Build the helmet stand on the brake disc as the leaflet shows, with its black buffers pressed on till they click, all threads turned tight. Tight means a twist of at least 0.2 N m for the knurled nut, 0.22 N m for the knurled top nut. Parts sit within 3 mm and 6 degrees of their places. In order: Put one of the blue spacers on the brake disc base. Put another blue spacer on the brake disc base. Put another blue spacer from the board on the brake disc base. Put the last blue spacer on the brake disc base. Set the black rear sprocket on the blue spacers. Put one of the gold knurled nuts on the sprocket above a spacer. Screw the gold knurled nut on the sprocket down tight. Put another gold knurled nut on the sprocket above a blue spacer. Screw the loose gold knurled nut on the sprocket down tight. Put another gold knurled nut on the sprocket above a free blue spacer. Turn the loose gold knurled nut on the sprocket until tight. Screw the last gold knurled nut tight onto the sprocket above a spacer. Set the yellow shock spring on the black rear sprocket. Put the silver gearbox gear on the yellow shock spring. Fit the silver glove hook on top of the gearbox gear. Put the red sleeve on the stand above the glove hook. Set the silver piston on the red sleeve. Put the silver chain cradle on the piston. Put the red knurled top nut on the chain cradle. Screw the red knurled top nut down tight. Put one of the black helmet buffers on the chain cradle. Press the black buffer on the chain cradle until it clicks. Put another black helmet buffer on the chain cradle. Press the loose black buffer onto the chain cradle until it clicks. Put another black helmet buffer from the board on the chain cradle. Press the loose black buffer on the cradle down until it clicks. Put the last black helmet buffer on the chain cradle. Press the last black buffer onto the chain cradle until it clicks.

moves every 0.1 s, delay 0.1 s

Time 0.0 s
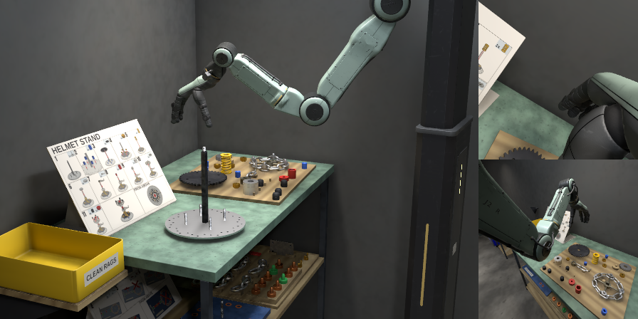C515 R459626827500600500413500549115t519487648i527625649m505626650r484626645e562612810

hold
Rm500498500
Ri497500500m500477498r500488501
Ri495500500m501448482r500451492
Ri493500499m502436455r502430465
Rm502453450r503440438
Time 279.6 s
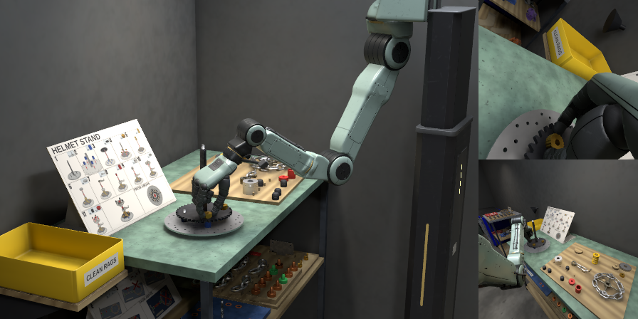C515 R478671727486598512416495445007t518539648i521577649m508553588r487548578e575654779

Rm500500496r500500497
R498501500500507500500t506539482i506467486m500500496r500500497
R497501500500516500500t506538483m500500496r500500497
R496501501500523500500m500500496r500501497
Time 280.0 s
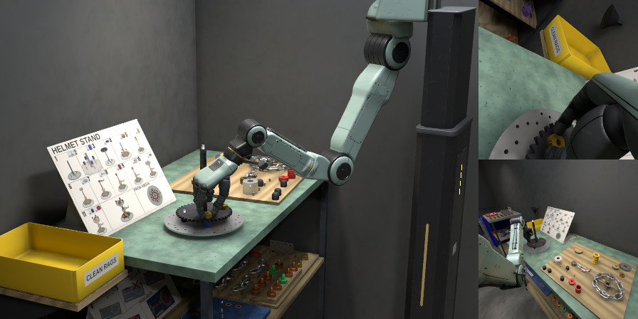C515 R478671726488598513413495451005t518540648i522576648m508553582r487548574e575654779

R496501502500525501500m500500496r500501497
R496501503501525501500
R496501505501525500500t511539482i503469486m500501497r500501497
R497501506501526500500
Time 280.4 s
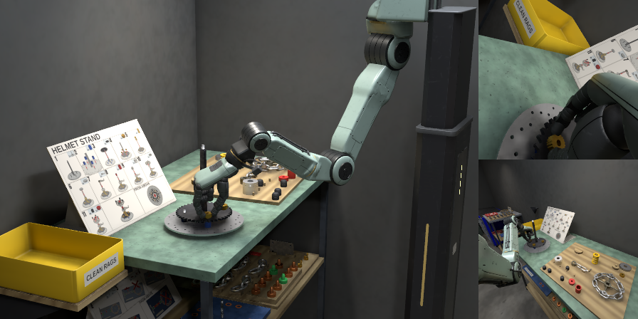C515 R477671726492598516401495484004t512540647i524574648m508553578r487549570e574652773

R497500508501526500500t515537484i502471487m500501498r500501498
R498500509501520500500t508519494i499486495m500499500r500500501
Rt501500500i499500500m500499501
Rt499500500i501500500
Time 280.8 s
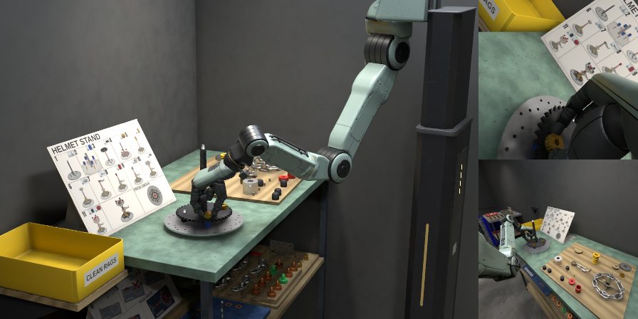C515 R477671727497598518401494514006t512539648i524575648m508553576r486550569e572648768

R500500503t499500500m500500501
Rt499499500i501500500
Rt500498500i500501500
R501500499t500498500
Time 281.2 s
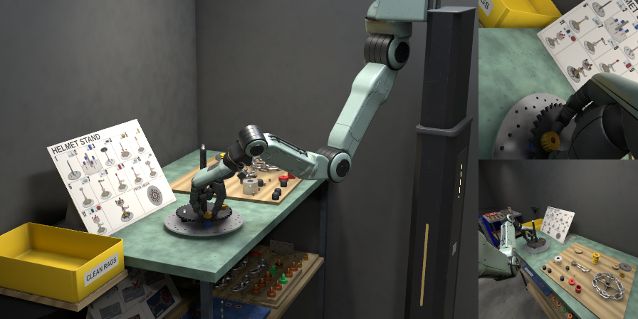C515 R477672728497598518401495515008t511538648i525576649m508553577r486550570e571648768

Rt501498500
Rt501498499i500501499
hold
Rt500500499
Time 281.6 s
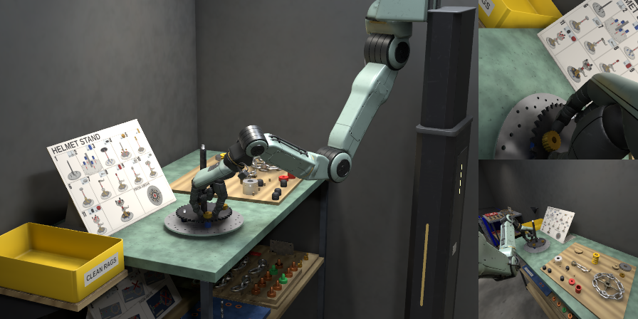C515 R477672728497598518401495515011t512536647i525578648m508553578r486550570e571648767

Rt500501500i499499500
R500499501
hold
hold
R501500497500485500500i501499500
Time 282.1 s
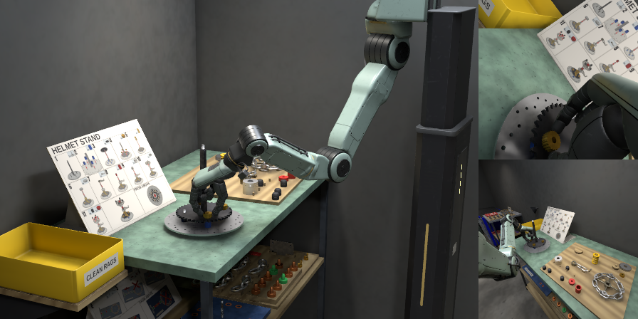C515 R477671728497598518401494515010t512536647i524578648m508553578r486550570e571648767

R502500495500469500500
R502500497500463500500
R502500500499462500500t508503501i496501501m500500511r500498509
R501500501499463499500t508511498i497493499m500500508r500499506
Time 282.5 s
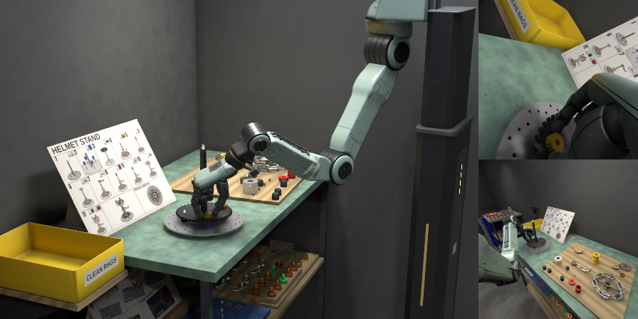C515 R477671726491598517402495479010t512536647i525578648m508553578r486550570e574652773

R501501501499465500500t508520495i499485496m500500503r500500502
R500501501499478500500t506531488i504473489m500500496r500500497
R499501500499494500500t504534486i505471488r500500497
R498501499499509500500t502535485i505468486m500500496r500501497
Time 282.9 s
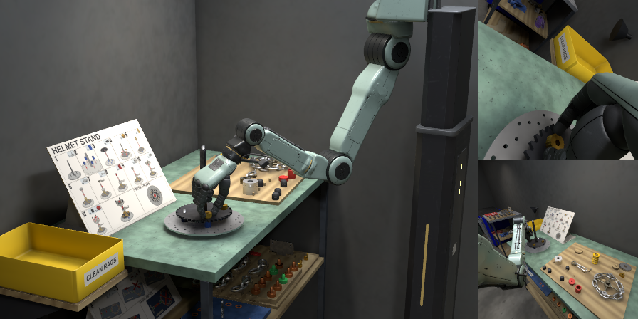C515 R478671727485598511422495437007t520539647i521576649m508553583r487549574e574654780

R497501500500519500500i504469487m500500496r500501497
R497501500500523500500t502535485r500501497
R497501501500524500500m500501497r500501497
R497501502500525500500
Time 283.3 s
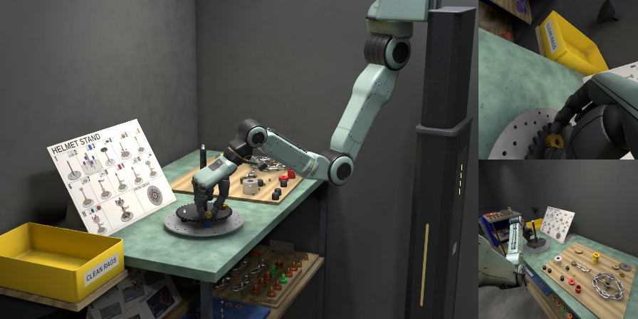C515 R477671727488598513410495456005t518539647i526574649m508553578r487550570e575653778

R497501503501525500500
R497501505501524500500t509536485i500472487m500501499r500501499
R497500506501523500500t508527490i499477490
R498500507501515500500t504509498i499493498
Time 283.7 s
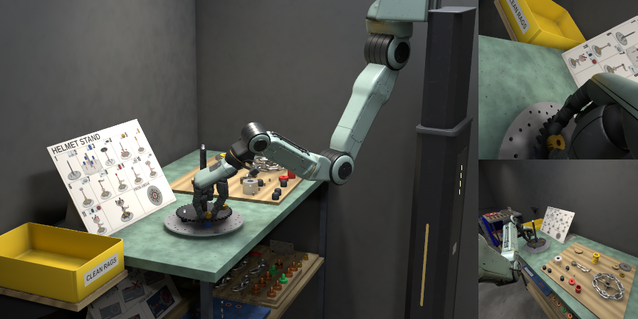C515 R477672726494598516401495491004t512540647i527572648m508554576r486551568e574651772

R498500508501506500500t502499500i499501500m500499501r500499501
R499500509t504499500i501502500
Rt503500500
R501500502t501500500i499500500
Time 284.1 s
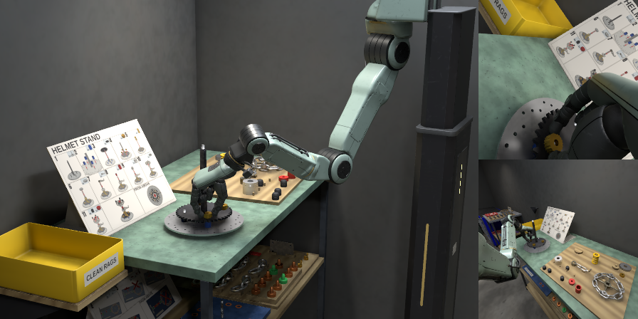C515 R477671727495598517400495503009t513537647i527575649m508553577r486551569e572649770

Rt500499500i499500500
hold
hold
R500500500
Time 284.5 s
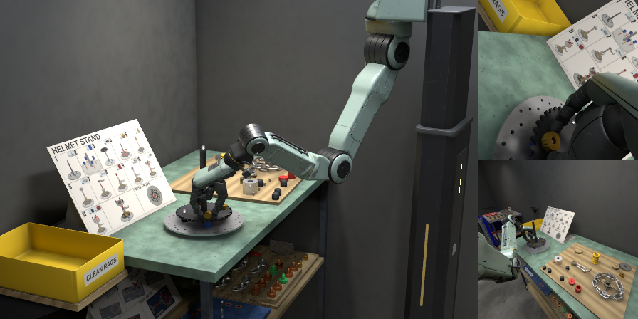C515 R477671728496598518400495504010t513536647i526577649m508553577r486551569e572649770

hold
R501498500
R506488499i501498500
R513478499501499501500t500498500i501500500
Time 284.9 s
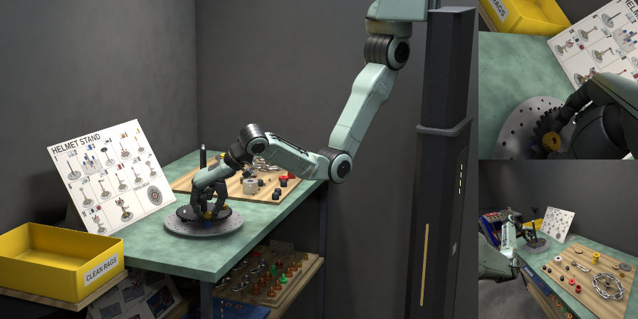C515 R477671728496598518400495504010t513536647i526577649m508553577r486551569e572649769

R524477504503498501500
R533484512504497501500t503495500i498504500m500499504r500499504
R533492525503497501500t504495501i496505501m500500507r500499506
R529497539503497501500t505496501i495504501m500499509r500498508
